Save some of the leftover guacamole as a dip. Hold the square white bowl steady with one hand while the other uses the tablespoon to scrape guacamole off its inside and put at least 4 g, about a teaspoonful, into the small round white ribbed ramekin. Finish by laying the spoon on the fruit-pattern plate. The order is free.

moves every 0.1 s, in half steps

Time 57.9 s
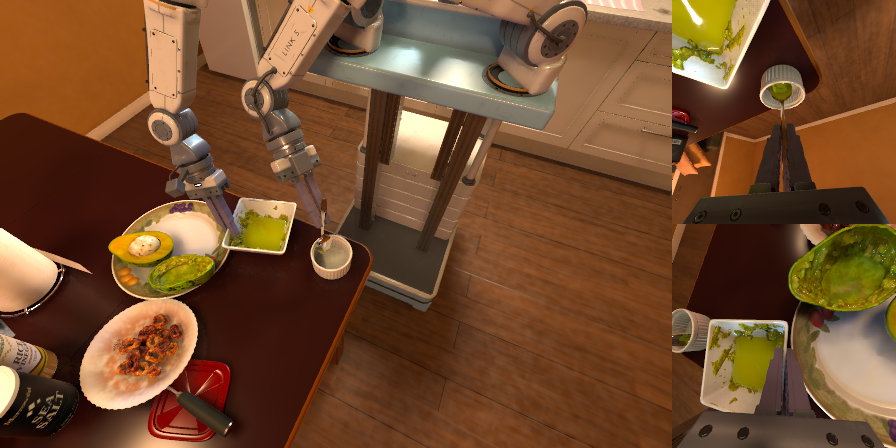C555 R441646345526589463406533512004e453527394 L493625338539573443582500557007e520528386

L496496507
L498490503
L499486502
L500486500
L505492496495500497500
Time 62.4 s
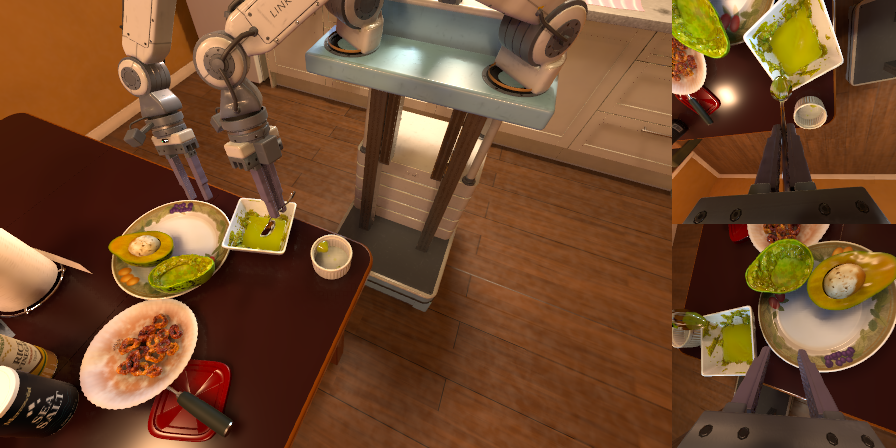C555 R422633364518589458411533531040e449517411 L472613335516594471555516582007e525524378

R412480595502530501500 L420522526516474537500
R428484579502526501500 L419524527516474537500
R445488560500520500500 L418526529517474536500
R469492535 L415526530519474537500
R484496516 L413528533519474537500
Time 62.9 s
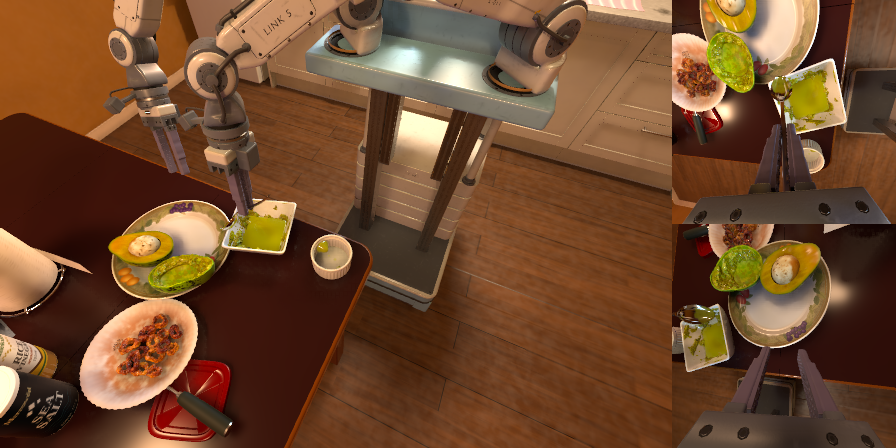C555 R408630379510589456417532546040e445516422 L455618341496598483534517592007e522530377

L412528535518474538500
R499500502 L411530536516474537500
L408530537516474537500
L407532539516474537500
L404532542517474536500
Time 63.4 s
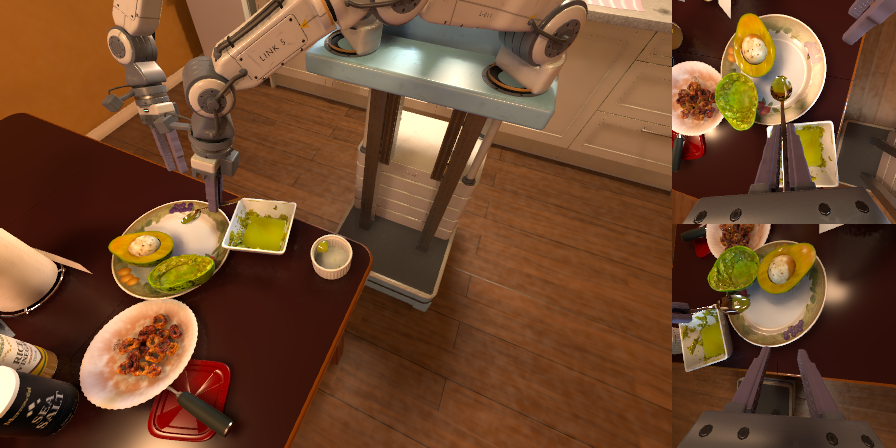C555 R407630380510589456417532546040e445516422 L436624348472596492512512598007e519538377

L402532542517476536500
L404536542516476537500
R500500500 L412542537514478536500
L434552530511484534500
L457564522507490533500
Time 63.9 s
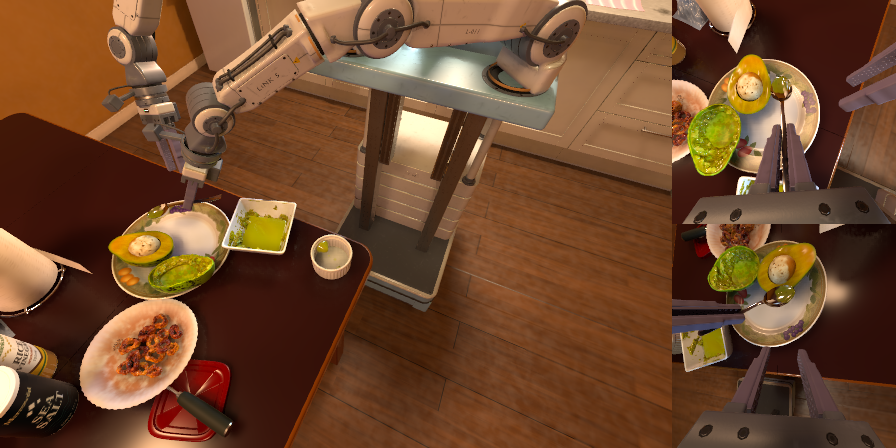C555 R407630380510589456417532546040e445516422 L418632356451587496494502600007e515551380

L479574510502494530500
L495576504499498526500
L501568498498498518500
L503556495497498512500
L502538497
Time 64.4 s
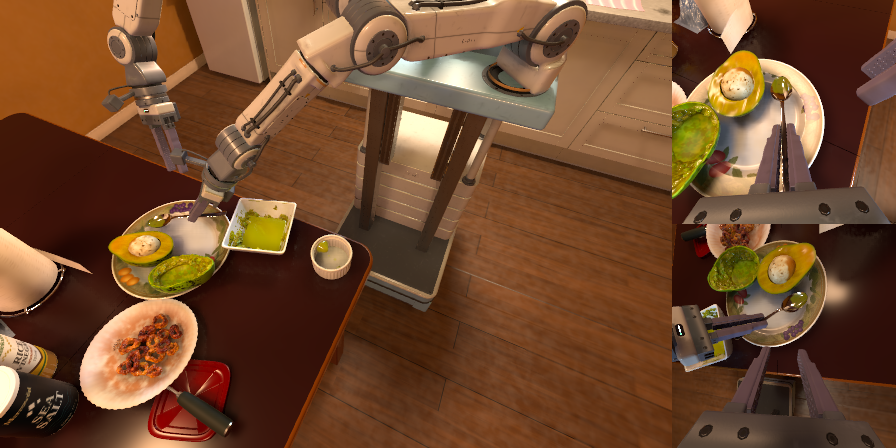C555 R407630380510589456417532546040e445516422 L415646358437577495492500600007e514557379

L503524499
L502512501
hold
hold
hold
